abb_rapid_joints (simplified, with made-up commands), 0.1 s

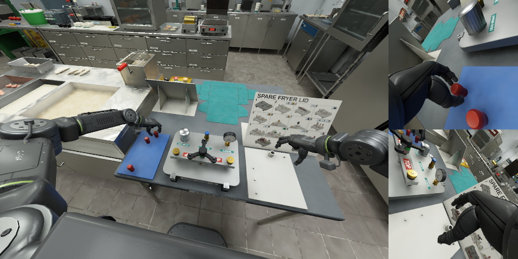R joints 96 85 -107 123 81 -44 5, 442 -291 1001, 0 0 -100, 82 58 0, 70, tips 13 -2 105, 20 80 106, 5 81 105, -8 33 56, -18 33 50. L joints 73 58 -103 75 117 -29 -45, 565 325 850, 0 0 -100, -74 67 0, 33, tips 13 -17 105, 20 -62 105, 5 -62 105, -8 -34 55, -18 -33 50. Torso joints 770. Base. Camera 130 14 1437, 64 12 -76, 18 -98 0
T_ROB_R: MoveAbsJ [96.0,85.1,-106.5,123.3,81.4,-43.8,5.0], v10, fine, tool0;
T_ROB_R: g_MoveTo 69.7;
T_ROB_R: Set_thumb [12.7,-1.7,104.6];
T_ROB_R: Set_index [19.8,80.3,105.6];
T_ROB_R: Set_middle [5.5,80.8,105.0];
T_ROB_R: Set_ring [-8.5,33.4,55.7];
T_ROB_R: Set_little [-18.1,33.2,50.0];
T_ROB_L: MoveAbsJ [73.0,57.5,-103.1,74.6,117.2,-29.5,-45.0], v10, fine, tool0;
T_ROB_L: g_MoveTo 32.6;
T_ROB_L: Set_thumb [12.7,-16.7,104.8];
T_ROB_L: Set_index [20.2,-61.8,105.5];
T_ROB_L: Set_middle [5.1,-62.0,105.3];
T_ROB_L: Set_ring [-8.4,-33.9,55.2];
T_ROB_L: Set_little [-17.9,-32.8,50.1];
Set_torso [769.9];
Set_base [0.0,0.0,0.0];

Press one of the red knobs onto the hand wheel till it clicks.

T_ROB_R: Set_thumb [12.8,-1.4,104.5];
T_ROB_R: Set_index [19.8,80.5,105.6];
T_ROB_R: Set_middle [5.4,80.9,105.0];
T_ROB_R: Set_ring [-8.5,33.4,55.6];
T_ROB_R: Set_little [-17.9,33.2,50.1];
T_ROB_L: MoveAbsJ [72.8,57.3,-103.0,74.2,117.4,-29.6,-45.2], v20, fine, tool0;
T_ROB_L: g_MoveTo 18.6;
T_ROB_L: Set_thumb [12.7,-24.7,104.7];
T_ROB_L: Set_index [20.2,-51.8,105.5];
T_ROB_L: Set_middle [5.1,-52.0,105.3];
T_ROB_L: Set_ring [-8.4,-33.9,55.4];
T_ROB_L: Set_little [-17.6,-32.9,50.3];
